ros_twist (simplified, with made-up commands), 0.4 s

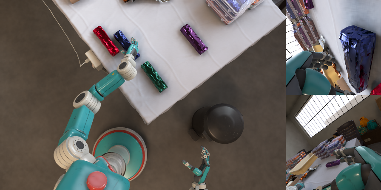R 355 -97 246, 4 100 0, 100 -4 2, 63, tips 10 -8 81, 14 69 82, 3 70 83, -8 70 80, -19 69 68. L 431 392 50, -4 79 -61, -100 0 6, 57, tips 10 2 82, 14 -64 83, 3 -64 83, -8 -64 80, -18 -64 70. Camera 295 92 1003, 6 9 -99, 80 -60 -1

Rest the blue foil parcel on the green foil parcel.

right_twist: {linear: {x: 0.000, y: 0.000, z: 0.000}, angular: {x: 0.00, y: 0.00, z: 0.00}}
right_gripper: {position: 0.063}
right_thumb: {thumb_x: 0.000, thumb_y: 0.000, thumb_z: 0.000}
right_index: {index_x: 0.000, index_y: 0.000, index_z: 0.000}
right_middle: {middle_x: 0.000, middle_y: 0.000, middle_z: 0.000}
right_ring: {ring_x: 0.000, ring_y: 0.000, ring_z: 0.000}
right_little: {little_x: 0.000, little_y: 0.000, little_z: 0.000}
left_twist: {linear: {x: 0.011, y: 0.018, z: -0.061}, angular: {x: 0.02, y: -0.01, z: 0.00}}
left_gripper: {position: 0.048}
left_thumb: {thumb_x: 0.000, thumb_y: -0.011, thumb_z: 0.000}
left_index: {index_x: 0.000, index_y: 0.012, index_z: 0.000}
left_middle: {middle_x: 0.000, middle_y: 0.012, middle_z: 0.000}
left_ring: {ring_x: 0.000, ring_y: 0.011, ring_z: 0.000}
left_little: {little_x: 0.000, little_y: 0.009, little_z: 0.002}
